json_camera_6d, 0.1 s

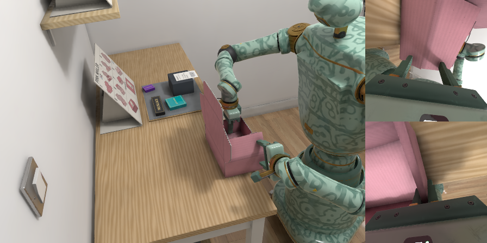R 196 34 1255, 9 80 59, -23 -56 80, 9. L 273 108 1029, -17 -17 97, -19 -96 -20, 68. Base. Camera 819, -9 -79 -60
{"right": {"position": [0.196, 0.034, 1.255], "rotation": [-0.969, 0.204, -0.136, -0.229, -0.557, 0.798], "gripper": 0.009}, "left": {"position": [0.273, 0.108, 1.029], "rotation": [-0.968, 0.216, -0.130, -0.188, -0.962, -0.199], "gripper": 0.068}, "base": [0.000, 0.000, 0.000]}

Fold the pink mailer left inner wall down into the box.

{"right": {"position": [0.197, 0.037, 1.258], "rotation": [-0.969, 0.214, -0.126, -0.227, -0.556, 0.800], "gripper": 0.000}, "left": {"position": [0.265, 0.107, 1.039], "rotation": [-0.967, 0.218, -0.131, -0.229, -0.971, 0.073], "gripper": 0.064}, "base": [0.000, 0.000, 0.000]}
